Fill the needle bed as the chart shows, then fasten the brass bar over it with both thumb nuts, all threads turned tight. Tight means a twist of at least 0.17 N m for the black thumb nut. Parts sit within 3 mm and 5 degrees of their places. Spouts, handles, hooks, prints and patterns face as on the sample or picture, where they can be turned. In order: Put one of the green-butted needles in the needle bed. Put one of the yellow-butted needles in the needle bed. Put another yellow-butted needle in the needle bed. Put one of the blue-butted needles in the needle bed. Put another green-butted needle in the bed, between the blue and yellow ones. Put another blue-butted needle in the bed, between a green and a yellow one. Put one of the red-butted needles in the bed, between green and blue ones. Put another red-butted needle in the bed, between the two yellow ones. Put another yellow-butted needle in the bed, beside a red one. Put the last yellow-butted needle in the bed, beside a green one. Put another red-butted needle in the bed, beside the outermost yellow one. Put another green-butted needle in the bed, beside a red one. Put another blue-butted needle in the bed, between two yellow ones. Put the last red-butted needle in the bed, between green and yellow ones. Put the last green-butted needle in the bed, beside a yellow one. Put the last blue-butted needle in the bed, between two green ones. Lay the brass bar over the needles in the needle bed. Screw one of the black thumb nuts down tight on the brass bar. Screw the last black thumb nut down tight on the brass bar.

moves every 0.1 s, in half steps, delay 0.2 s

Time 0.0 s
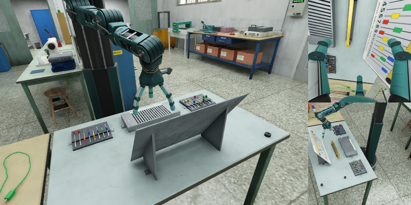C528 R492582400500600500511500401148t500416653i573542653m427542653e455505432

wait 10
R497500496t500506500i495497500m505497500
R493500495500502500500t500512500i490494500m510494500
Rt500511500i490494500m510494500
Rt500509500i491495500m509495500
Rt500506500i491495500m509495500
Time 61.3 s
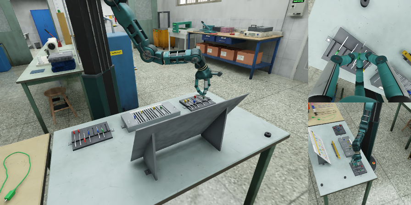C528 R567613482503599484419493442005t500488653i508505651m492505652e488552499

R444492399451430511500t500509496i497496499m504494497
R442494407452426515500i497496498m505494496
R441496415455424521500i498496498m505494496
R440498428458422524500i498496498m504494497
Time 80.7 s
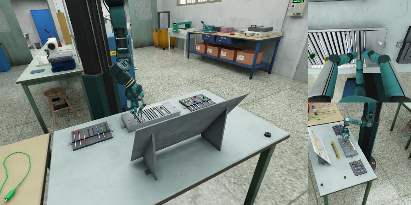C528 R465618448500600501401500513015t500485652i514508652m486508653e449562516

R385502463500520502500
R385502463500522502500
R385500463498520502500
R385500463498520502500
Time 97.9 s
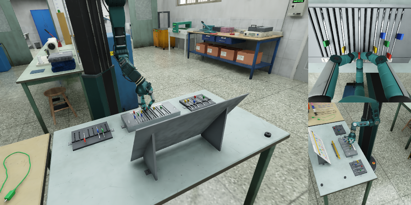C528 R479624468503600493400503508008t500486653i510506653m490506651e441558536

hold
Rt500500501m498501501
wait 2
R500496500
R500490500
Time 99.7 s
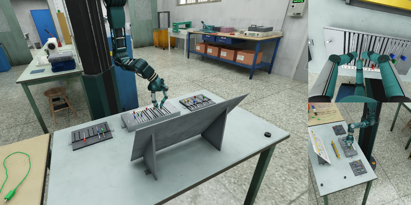C528 R500618463504600492400503491014t500485653i513508652m487508652e442561521

R611500546504478499500
R606498555504480501500
R598498567504480501500
R591498574504480501500
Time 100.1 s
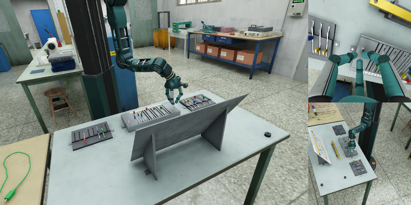C528 R524618472503600495403502474014t500485653i513508652m487508652e450562509

R576502577504482501500
R560506572505484503500
R541516553505490503500
R524524532502494502500
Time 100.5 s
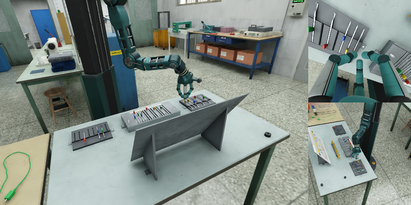C528 R542619487501600498408501462014t500485653i513508652m487508652e462561505

R509534515
R503536506
R500530500
R500518500
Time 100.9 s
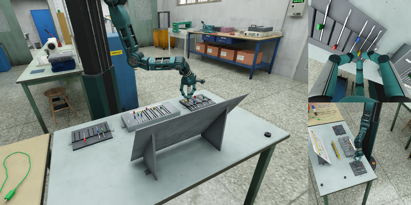C528 R546624494500600499409499458014t500485653i513508652m487508652e467560505

hold
hold
hold
R500500498t500505500i497498500m503498500
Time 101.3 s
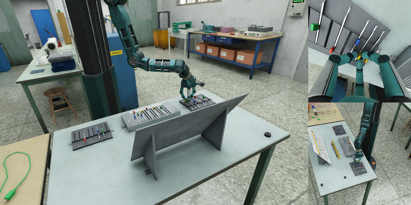C528 R547628494500600500409500458014t500485653i513508652m487508652e468560505

R501500496i496498500m504498500
Rt500506500
Rt500501500m504497500
Rt500503498i497498498m503498498
Rt500506497i493496496m507496496
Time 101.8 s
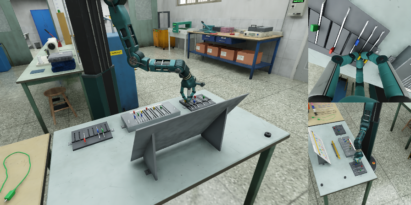C528 R547628493500600500409500458008t500489653i511506653m489506653e468560504

Rt500508496i491495495m508496495
hold
R500494500i493496496
R500486500
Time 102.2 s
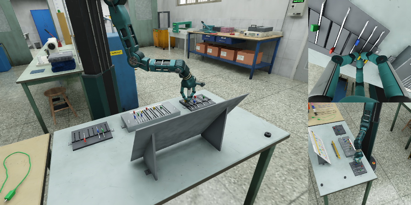C528 R547628493500600500409500458006t500489653i510506652m491505652e468560504

R500470500
R498454500
R489450496
R478456490t500506497i498498499m503498498
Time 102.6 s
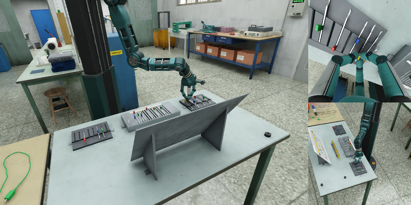C528 R547623493500600500409500458005t500489653i509505651m491505652e468560505

R455472478m503498498
R433486468i499498499m503497498
R409498458t500507497i498498499m503497498
R397500452t500508496i497497498m504496497
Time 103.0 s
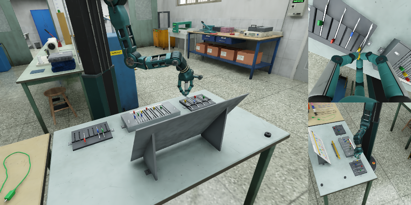C528 R540615490500600500409500458005t500488653i509505651m491505652e463561505

R393500449i496496498m505496497
R393500449t500509496i496496498m505495497
R393502449498500500500t500508496i496496498m505495497
R394502447i497496498m505495497
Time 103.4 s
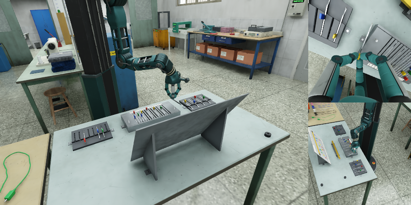C528 R518615480501600500409501458005t500489653i508505651m491505651e449562510

R392502447i497496498m505495497
R395500449i497496498m505495497
R402500453i497496498m504495497
R413502457i497496498m504495497
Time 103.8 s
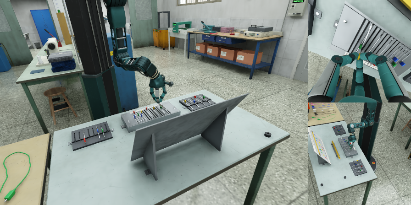C528 R496615470502600499409501458005t500489653i508505651m491505651e444562518

R437508469i497496498m504495497
R461512479498500502500i497496498m504495497
R482520489i499497498m503495498
R493526495t500507497i500498500m501496499
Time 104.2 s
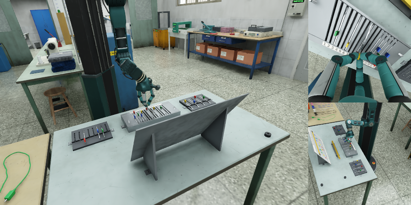C528 R480616462502600499409501458005t500489653i508505651m491505651e446562519

R498520498i500497500m501496499
R500512498t500507496i500497499m502496498
Ri498496498m502496499
R500502500i497496497m502497498
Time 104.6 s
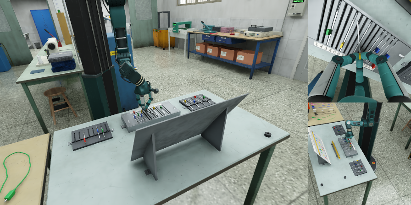C528 R478620461501600499409500458005t500491652i510506653m491505652e447562519

Ri496496498m501497499
Ri496495498m501497499
Rt500504498i496495498m501497499
Ri496495497m502497499
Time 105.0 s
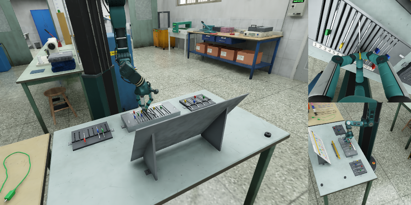C528 R478621461501600499409500458004t500491651i510506652m492505651e447562519

Ri496495497m502497499
R500498500500502500500i496495497m502497499
R500496500500506500500i496495497m502497498
R502496502498514500500i496495497m502497498
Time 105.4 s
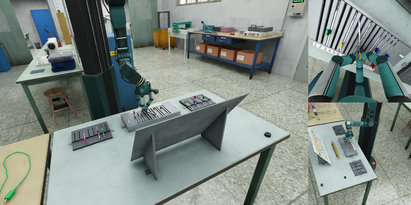C528 R478621461501600499409500458004t500491651i510506652m492505652e447562519

R503496504496524501500i496495497m501497498
R501498504496532501500i496495497m501498499
R501500504496536501500i495495497m501498499
R503502504496538501500i495495497m502498499
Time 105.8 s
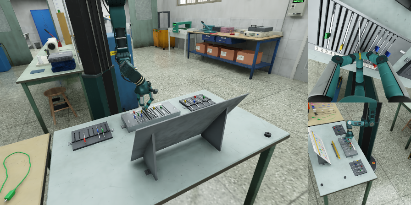C528 R478620462500600497405499470004t500491651i510506652m492505651e446562522

R502502502496538501500i495495497m502498499
R500502502496534501500t500503499i495495497m502498499
R502502502496528501500i495495497m502498499
R500502502496518501500i495495497m502498499
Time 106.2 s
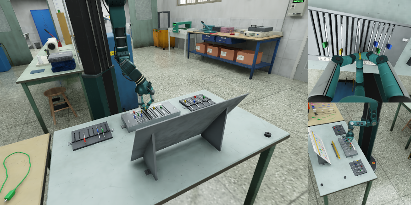C528 R478620462498600495400498497004t500491651i510506652m491505651e444560527

R500500502498510500500i495495497m502498499
Ri495495497m502498499
Ri495495497m502498499
Ri495495497m502498499
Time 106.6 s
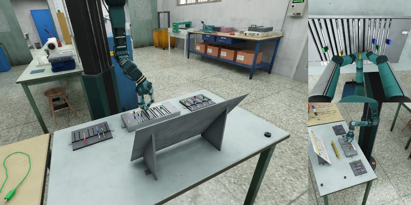C528 R479620462497600493400498510004t500491652i510506652m492505651e442560530

Ri495495497m501498499
Ri495495497m501498499
Ri495495497
Ri495495497
R500502502495500497500i495495496
R500504502493498495500i495495496
R498506502i495495496
